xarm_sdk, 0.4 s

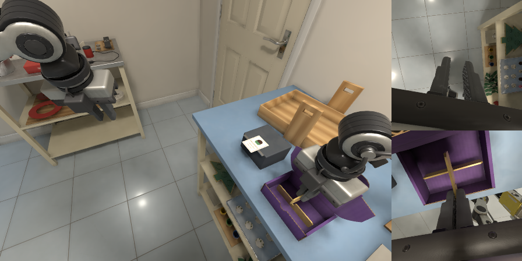R 328 -234 109, 0 0 -100, -89 -46 0, 2. L 412 260 245, 31 6 -95, 19 -98 0, 20. Base. Camera 121 8 510, 70 8 -71, 11 -99 0
right.set_servo_cartesian([327.7, -233.7, 108.6, 179.8, -0.1, -62.5])
right.set_gripper_position(16)
left.set_servo_cartesian([412.5, 260.0, 244.8, 180.0, -18.2, 11.0])
left.set_gripper_position(154)
base.move(0.0, 0.0, 0.0)

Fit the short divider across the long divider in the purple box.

right.set_servo_cartesian([335.1, -234.3, 67.3, 179.8, 0.0, -59.6])
right.set_gripper_position(26)
left.set_servo_cartesian([412.4, 260.3, 245.0, 180.0, -18.2, 11.0])
